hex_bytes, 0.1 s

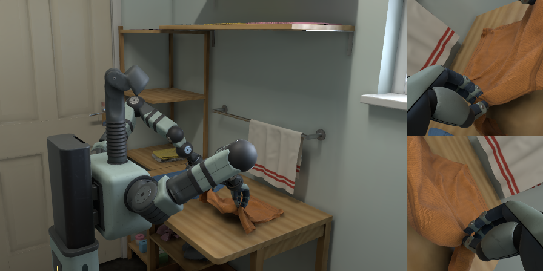R 141 631 1386, 4 100 3, 55 -5 83, 0, tips 13 38 102, 19 48 105, 3 46 104, -10 44 102. L 35 626 1540, 5 100 2, -97 5 -22, 0, tips 14 -36 102, 18 -49 104, 4 -48 104, -10 -45 102. Base. Camera 726, 0 25 97, 100 -1 0

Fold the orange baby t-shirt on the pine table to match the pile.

7DD8467727D97FD7FDFFF8008008008008008007FE7F27FE8008008007E17B977382D80B7FFFFF800800800800800800800800800800800800800800800
